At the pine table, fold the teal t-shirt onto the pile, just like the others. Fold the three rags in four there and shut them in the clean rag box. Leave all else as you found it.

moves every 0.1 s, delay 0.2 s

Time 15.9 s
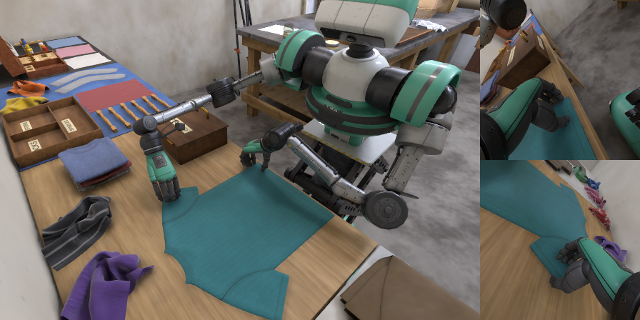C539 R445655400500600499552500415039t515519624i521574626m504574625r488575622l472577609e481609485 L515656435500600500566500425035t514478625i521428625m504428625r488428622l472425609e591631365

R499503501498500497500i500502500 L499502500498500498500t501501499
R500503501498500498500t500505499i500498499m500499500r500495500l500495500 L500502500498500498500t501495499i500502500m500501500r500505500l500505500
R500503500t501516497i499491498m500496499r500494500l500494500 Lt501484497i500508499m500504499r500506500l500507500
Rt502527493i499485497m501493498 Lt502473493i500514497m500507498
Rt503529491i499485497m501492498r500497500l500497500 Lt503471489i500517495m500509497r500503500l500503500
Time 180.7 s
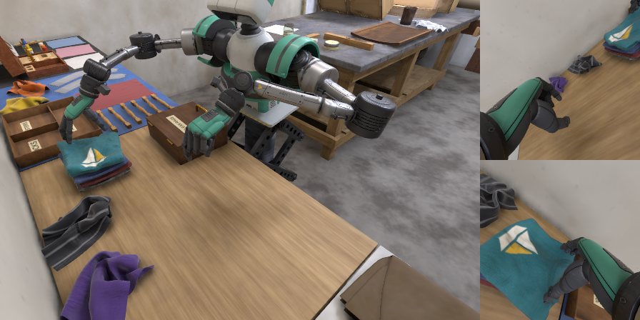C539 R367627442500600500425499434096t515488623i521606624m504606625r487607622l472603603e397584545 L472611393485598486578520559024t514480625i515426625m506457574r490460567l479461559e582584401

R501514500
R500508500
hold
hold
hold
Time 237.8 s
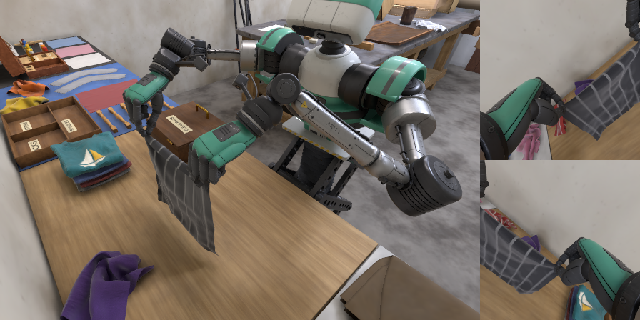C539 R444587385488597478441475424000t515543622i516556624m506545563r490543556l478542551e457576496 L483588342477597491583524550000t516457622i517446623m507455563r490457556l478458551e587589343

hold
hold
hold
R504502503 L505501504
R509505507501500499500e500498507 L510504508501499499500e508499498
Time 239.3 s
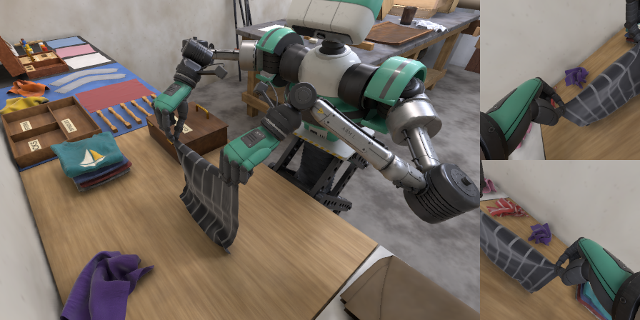C539 R458599397495599484438485423000t515543622i516556624m506545563r490543556l478542551e457579506 L497600355483599497584516552000t516457622i517446623m507455563r490457556l478458551e598594342

R515519512503500496500 L514520512503500496500
R515519512503500496500 L514519512503500496500
R514519512504500496500e502501508 L514519512504501496500
R514520512504500496500 L515520512504500496500
R514519512503500496500 L514520512503500496500
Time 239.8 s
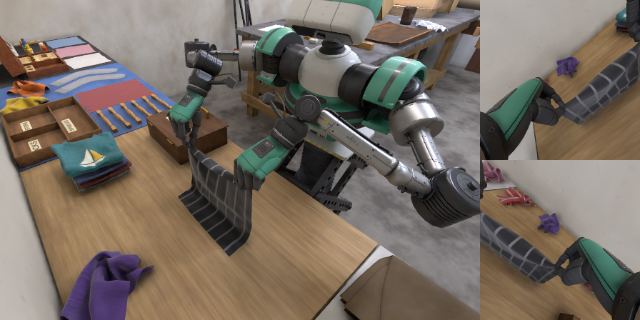C539 R466609404501599489438493422000t515543622i516556624m506545563r490543556l478542551e458582511 L505611362490599502585508553000t516457622i517446624m507455563r490457556l478458551e603597342

R515520512503500496500 L514520512503500496500
R514520512504500496500 L514520512504500495500
R513520511504500496500 L513519511504500495500
R511516509503500497500 L511516508503500497500e508501501
R508511507502499497500 L508512507502500498500e507499500
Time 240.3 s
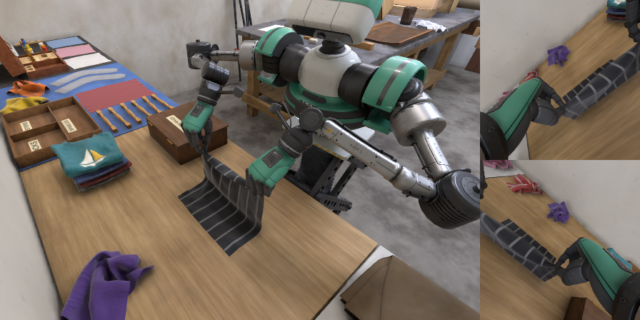C539 R473619410508600495438501422000t515543622i516556624m506545563r490543556l478542551e460584515 L512621368496600508585499553000t516457622i517445624m507455563r490457556l478458551e609600343

R504505504 L504506504
R501501501
hold
hold
hold
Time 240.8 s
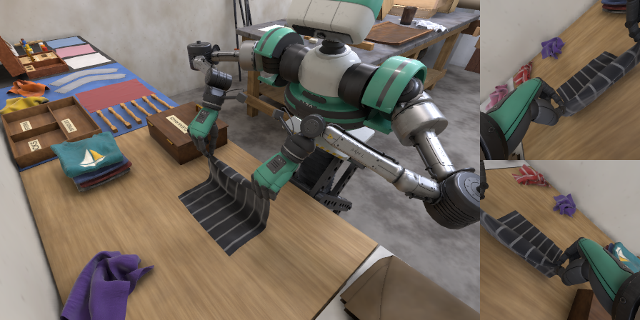C539 R477625414512599499438507422000t515543622i516556624m506545563r490543556l478542551e460585517 L516627372500599512585493553000t516457622i517445624m507455563r490457556l478458551e612601344

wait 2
R496501498501501499500 L496500496501500499500
R492502494502501498500 L492501492502501497500
R487503491504500496500 L486503488504501495500
R484505488505500494500 L482505485505500494500
R482506487505500494500 L481507484505500494500i508537475
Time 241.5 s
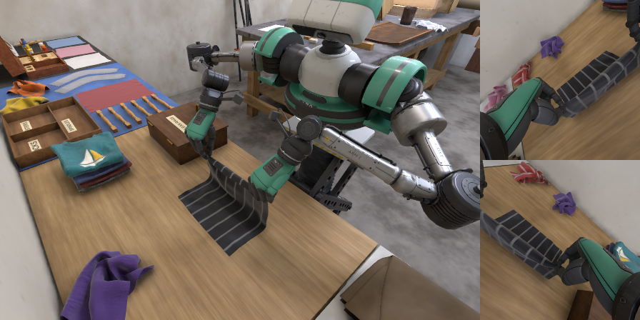C539 R475626413514599501438510422000t515543622i516556624m506545563r490543556l478542551e460585515 L514627370503599514585490552000t516457622i517445624m507455563r490457556l478458551e610601344

R483508487505500494500 L482508484504500494500
R484510487505500494500e496501482 L484510486504500494500
R484512487505500494500e497501482 L484512486505500494500
R484514487504500495500 L484515487505500495500
R485516488504500495500 L485516487504500495500
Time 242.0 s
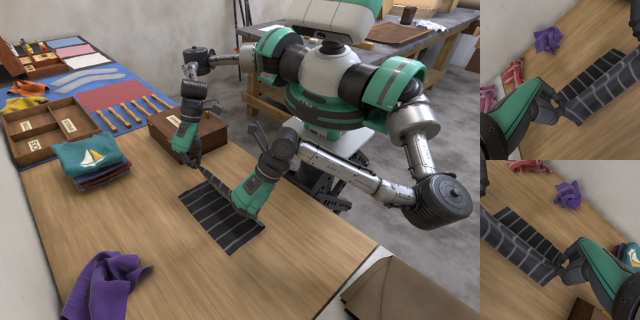C539 R466631406525596512440525424000t515543622i516556624m506545563r490543556l478542551e458587506 L505632362515596524583475550000t516456622i517445624m507455563r490457556l478458551e600603344

R486518489504501495500 L486518489504500495500
R486518490504501495500 L487517489504500495500
R488519491504500495500 L488519490504500496500
R490520491503500496500 L489520491503500496500
R492521493502500498500 L492521493502500497500
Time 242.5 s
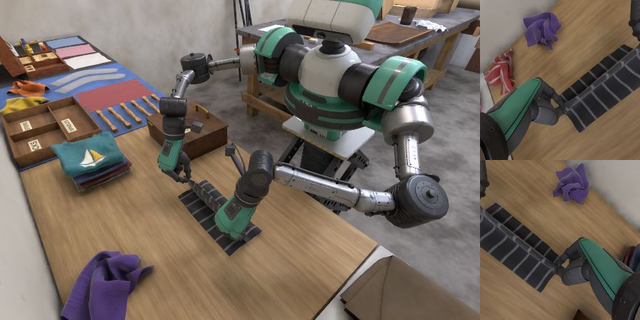C539 R460638400534592519443536427000t515543622i516556624m506545563r490543556l478542551e458590496 L498640356523592532580464547000t516456622i517445624m507455563r490457556l478458551e590604346

R494521495501500499500 L494521495
R496518498 L497518497
R498513499 L498513499
R499507500 L499507499
hold
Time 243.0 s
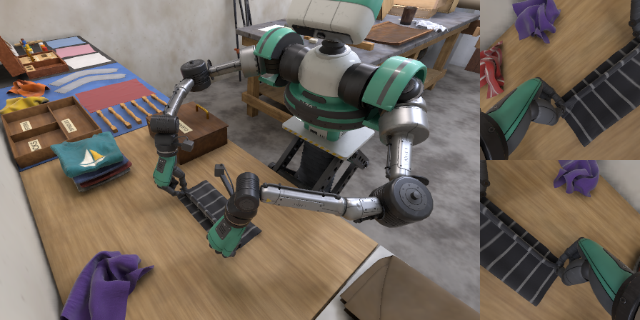C539 R456650397538590522445542428000t515543622i516556624m506545563r490543556l478542551e459594490 L495652352527590535578458546000t516456622i517445624m507455563r490457556l478458551e585607349

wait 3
Rt506536478 Lt505465478i508537475
R500499500t504527486i506469483m500500502r500499502l500500501 Lt504474486i506529484m500500502r500501502l500501501
R500499499t501507497i502488495m500498504r500499504l501497503 L500499500t501494497i502510496m500501504r500503506l501502505
R499499499t500493502i500502500m500499507r500497507l501498505 L499498499t499509502i499496501m500503508r500502508l500501505
R499498499t500486502i499508500r500498507l500499504 Lt499514502i498491501m499501508r500501507l501501507
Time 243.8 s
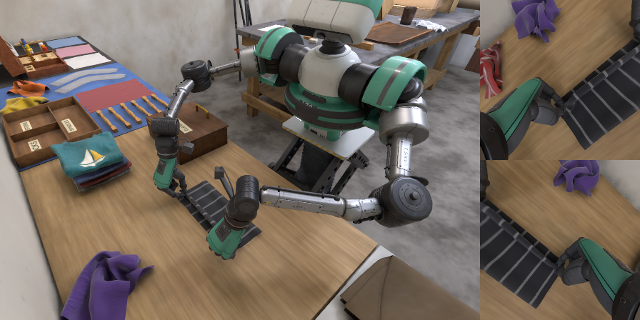C539 R456651396538590522444541428000t515543622i517556625m507545564r490542557l478541552e459595490 L494653352527590535579459546000t516456622i516445624m507455564r490458557l478459551e585608349

R498498498t500489502i499505501m500500503l500500503 L498498498500499500500t499512502i498493501
R497498497t500489501i499508501m500500502 L497498497t500510502i499492501m500499503r500500502l501501503
R495497495500499501500t500496500i499503500m500500502r500500502l500500502 L494496495499500501500t501504501i500497500m500500502
R490494491498499503500t500495500i499505500m500500502 L489494491498500503500t501504500i500495500
R485492487496500504500t500499500i500502500m500500502l500500502e499494492 L485492488497500504500t500501500i500499500
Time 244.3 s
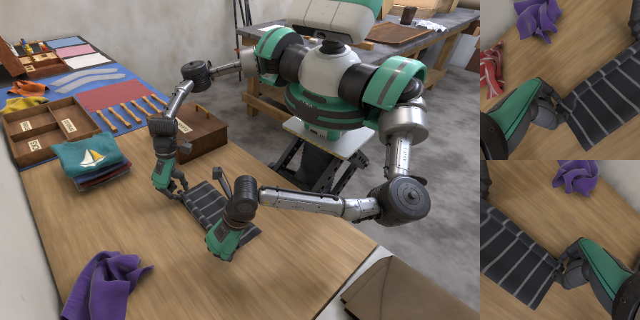C539 R454650395538590522444541428010t515529624i515564625m507544571r490540565l479539557e459595489 L493652351527590535578459547011t515472625i515435626m506456573r490459565l479461559e584608349

R486489488495500506500t500497500i500504500m500500502 L487489489495500506500t500503500i500496500
R490485491493500508500l501500501 L490485491493500508500i500498500
R493480494493500509500t500497500i500504500 L493479494493500509500t500503500i500497500e507492494
R495476496493500508500t500497500 L495476496493500509500
R497478498494500507500 L498479498494500507500t500502500i500498500
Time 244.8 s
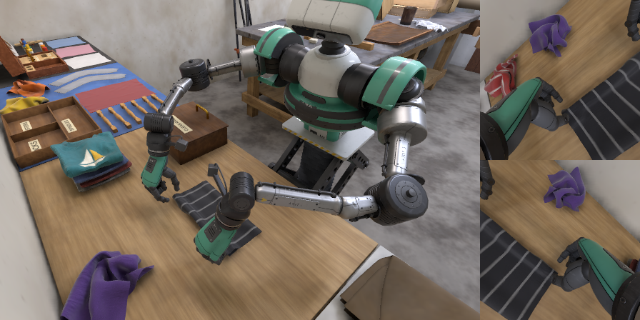C539 R448645389528595514441529424016t515525624i515569625m507544574r490540566l479539560e458592487 L487647345517595527582471550016t515475625i515431625m506457574r490459566l479461560e582606349

R499484499496500505500 L499484499496500505500
R500491499498500502500 L500491500t500501500
hold
hold
L500500500
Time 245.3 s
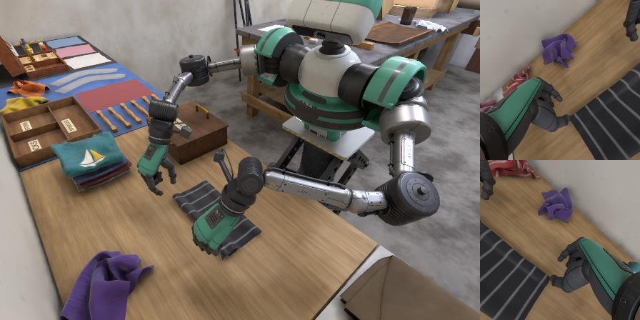C539 R447636388520598507439518422020t515523624i515571625m507544574r490540566l479539560e458590490 L485638344508598519584483551019t515477625i516429625m506457574r490459566l479461560e586603347

R500499502
R498494506 L502498500499503501500
R495489511500501501500 L504497500498506502500
R493482518500502501500 L506496501497510503500
R493477524500502500500 L507496501496514503500
R493476528500502500500 L508496501496515503500
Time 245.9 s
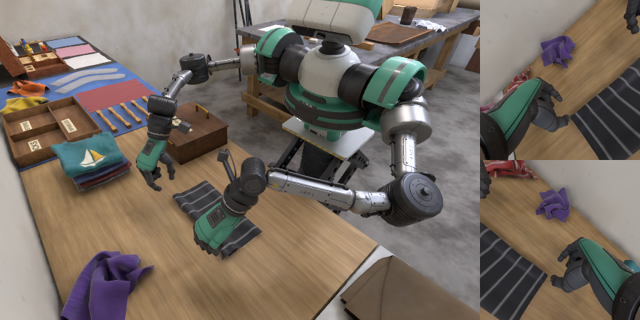C539 R445634391519598506438517423020t515523624i515571625m507544574r490540566l479539560e457589493 L486638344508598517587485547019t515477625i516429625m506457574r490459566l479461560e587603346

R494477529500502500500 L508497502496515504500
R495478529501502500500 L509498502496515504500
R497479529501502500500e503489524 L509498502497516503500
R497481530501502500500e505489527 L508498502497516503500
R498483531500502500500 L507499503496515504500
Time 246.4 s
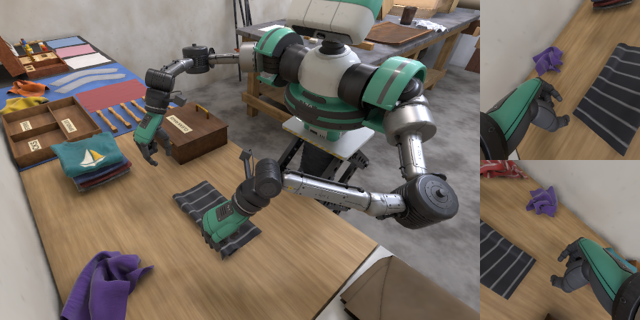C539 R441622406519598506435517426020t515523624i515571625m507544574r490540566l479539560e458585505 L490636344505600507597494521019t515477625i516429625m506457574r490459566l479461560e594603345

R499485531500502500500 L507499505496515504500
R500486531501502500500 L507500505497515503500
R501487531502502500500 L507500505498515502500
R502488532502502501500 L506502506500516501500
R504490533 L506503506500516500500
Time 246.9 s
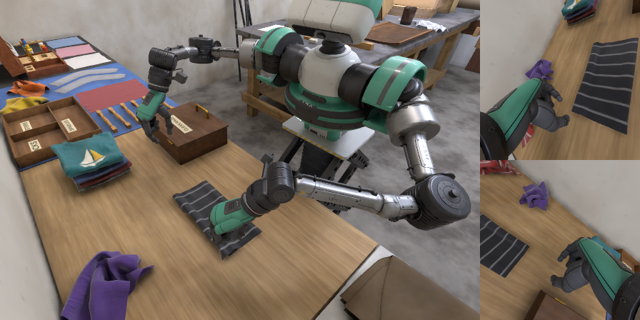C539 R440613422518598505432517428020t515523624i515571625m507544574r490540566l479539560e461580520 L494636346500600500600500493019t515477625i516429625m506457574r490459566l479461560e599603344

R505490535502501501500 L506504506500516500500
R507490536502501501500 L506506507500516500500
R508490537502502501500 L506507507500516500500
R510491537 L506508508500516499500
R511492538502501501500 L506510508500516499500
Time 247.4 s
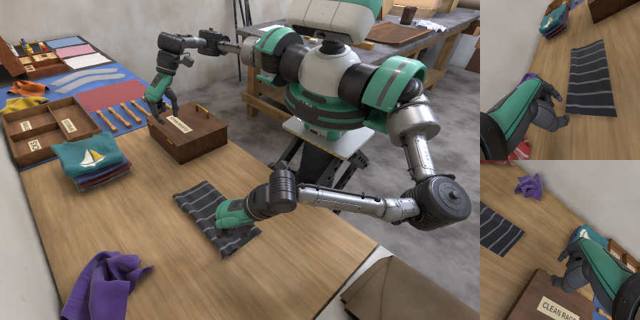C539 R442608441516598507430517431020t515523624i515571625m507544574r490540566l479539560e468578535 L497638349499600499593500464019t515477625i516429625m506457574r490459566l479461560e600604345

R513493540502501501500 L506511509500516500500
R514494541502501501500 L506512510501516500500
R515495541502502500500e536498528 L506512510500516500500e496502501
R516496539502502500500e537501526 L505513510500516500500
R514498533 L504510508500513500500
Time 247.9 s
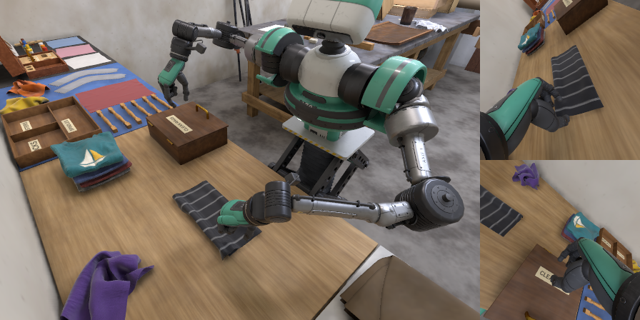C539 R447604462513599510428517433020t515523624i515571625m507544574r490540566l479539560e483575552 L500644354500600500579500438019t515477625i516429625m506457574r490459566l479461560e599607346

R510499524501500500500 L503508506500509500500
R505499512501500500500 L501504503500505500500
hold
R500500500 L500500500
hold
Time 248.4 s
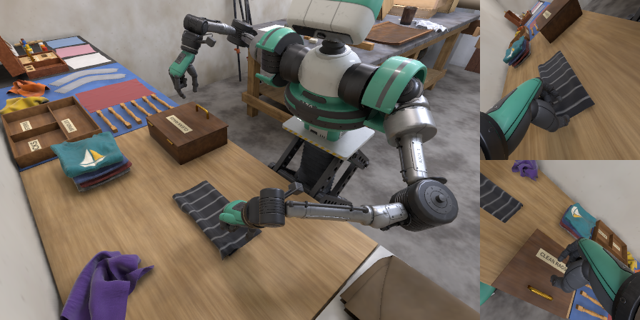C539 R452603476513599511426517435020t515523624i515571625m507544574r490540566l479539560e498575561 L501648358500600500566500425020t515477625i516429625m506457574r490459566l479461560e597608347

L501500500
L501503499
L501508499
L501510498
L501510498
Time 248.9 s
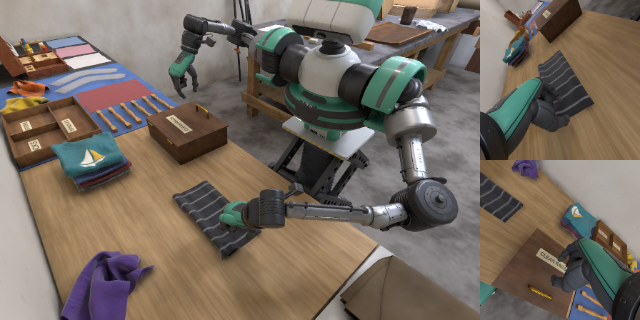C539 R452603476513598512426517435020t515523624i515571625m507544574r490540566l479539560e498575561 L501649357500600500567500425020t515477625i516429625m506457574r490459566l479461560e597608347

L501509498
L501509499
L501506500
hold
hold
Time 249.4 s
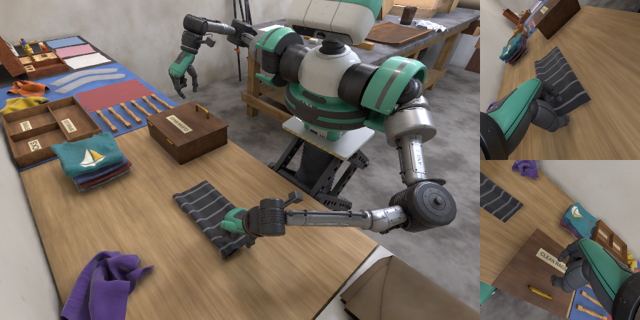C539 R452603476513598512426517435020t515523624i515571625m507544574r490540566l479539560e498575561 L502655357500600500567500425020t515477625i516429625m506457574r490459566l479461560e598610347

hold
L500500500
L500501500
L500502500
L500503500
L500503500
L500504500i499500500
hold
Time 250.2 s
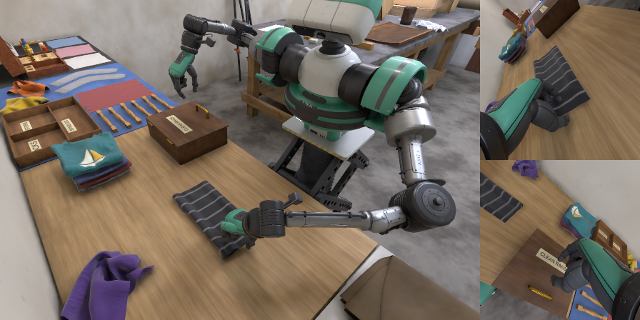C539 R452603476513598512426517435020t515523624i515571625m507544574r490540566l479539560e498575561 L502656357500600500566500425019t515477625i516429625m506457574r490459566l479461560e598610348

L501503499
hold
Li499499501
L500503499
Li500498501
Li500498500
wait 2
Lt500497500i500502500
L500503500t501487497i501512497m500500498r500500499l500500499
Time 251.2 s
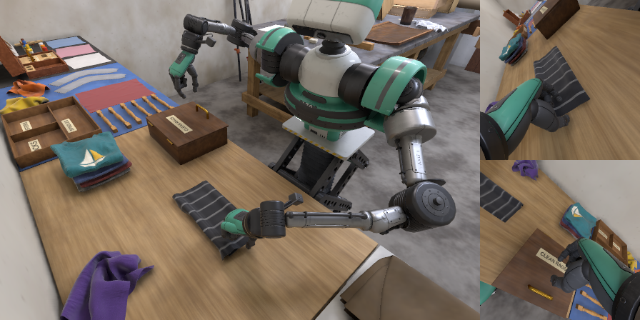C539 R452603476513598512426517435020t515523624i515571625m507544574r490540566l479539560e498575561 L502656357499600500566501425019t515477625i515429625m506457574r490459566l479461560e598611348

L499503500t500495500i500504500m500500501r500500501l501500500
Lt500498500i500503500m500500501r500500501l500500501
L500502500t499500501i499500501
L500503501i500501501
L499503501t500497500
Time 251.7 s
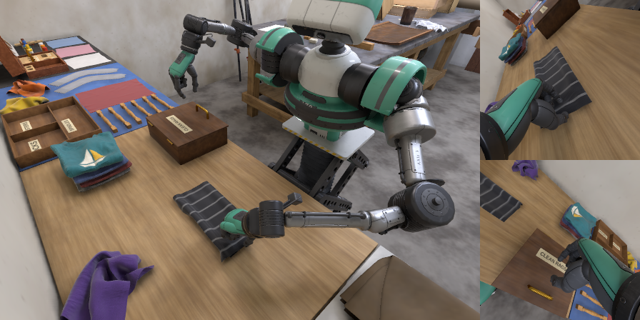C539 R452603476513598512426517435020t515523624i515571625m507544574r490540566l479539560e498575561 L502656357499600500566500425009t515471624i516436624m506457574r490460566l479461560e597611348

Lt500496500i500502501l500500499
L499503501t500496500i500503501
Lt500496500i500503500
Lt500495500i500505500
L499503500t500494500i500505500
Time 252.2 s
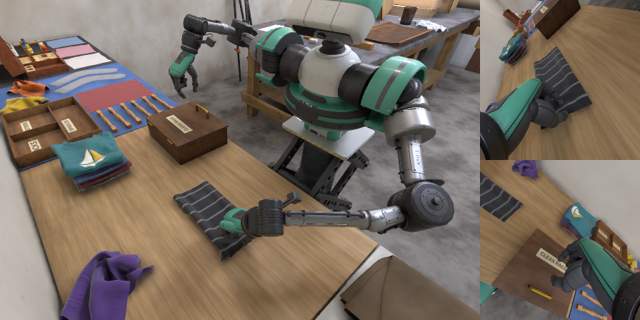C539 R452603476513598512426517435020t515523624i515571625m507544574r490540566l479539560e498575561 L501656358499600500567500425004t515468625i516440626m506457574r490460566l478461560e597611348

Lt500493499i500506500
L500504500t500492499i501507499
Lt500494499
L500503500t502477492i504523491m500500498r500500498l501500499
Lt505460480i508538479m500500497r500500497l501500497
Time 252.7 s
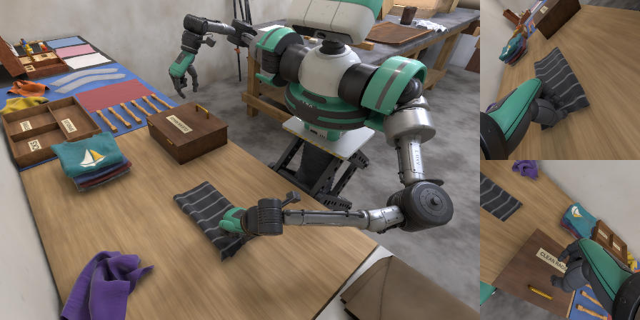C539 R452603476513598512426517435020t515523624i515571625m507544574r490540566l479539560e498575561 L501655358499600500567500425001t514465626i516443627m506457574r490460566l478461559e597611348

Lt507456472i509540471m500500497r500500497
Lm500500497r500500497l501499497
Lt512463475i508534473m500500497r500500497
Lt511477485i504515488m500500497r500500497l501499498
L500500500i503513489m500500497r500500497l500500498
